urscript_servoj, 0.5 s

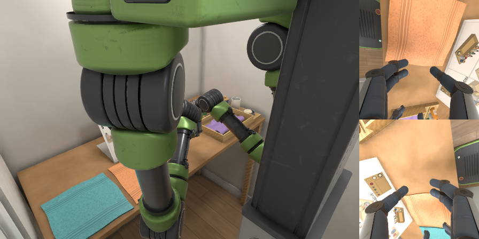R joints -1 -23 142 -11 -65 -164, 412 -236 132, 26 0 -97, -94 25 -25, 44, tips 0 -31 146, 12 30 146, -12 30 147. L joints -57 3 118 -46 -86 -130, 411 -83 131, 26 1 -97, 96 7 26, 44, tips 0 31 146, 12 -30 147, -12 -30 146. Torso joints 638. Base. Camera -173 381 677, 63 -60 -50, -69 -72 -2
servoj([-0.0140, -0.4011, 2.4701, -0.1876, -1.1338, -2.8614]) # right
rq_move(167) # right
set_thumb([0.000, -0.031, 0.146]) # right
set_index([0.012, 0.030, 0.146]) # right
set_middle([-0.012, 0.030, 0.147]) # right
servoj([-0.9888, 0.0506, 2.0519, -0.7962, -1.5095, -2.2770]) # left
rq_move(166) # left
set_thumb([0.000, 0.031, 0.146]) # left
set_index([0.012, -0.030, 0.147]) # left
set_middle([-0.012, -0.030, 0.146]) # left
set_torso([0.638])
set_base([0.000, 0.000, 0.0000])

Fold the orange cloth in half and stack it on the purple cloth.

servoj([-0.1681, -0.3119, 2.3872, -0.2537, -1.2389, -2.7944]) # right
rq_move(133) # right
set_thumb([0.000, -0.039, 0.146]) # right
set_index([0.012, 0.039, 0.146]) # right
set_middle([-0.012, 0.039, 0.147]) # right
servoj([-0.8400, -0.0037, 2.0976, -0.6385, -1.4621, -2.4057]) # left
rq_move(133) # left
set_thumb([0.000, 0.039, 0.146]) # left
set_index([0.012, -0.038, 0.147]) # left
set_middle([-0.012, -0.039, 0.146]) # left
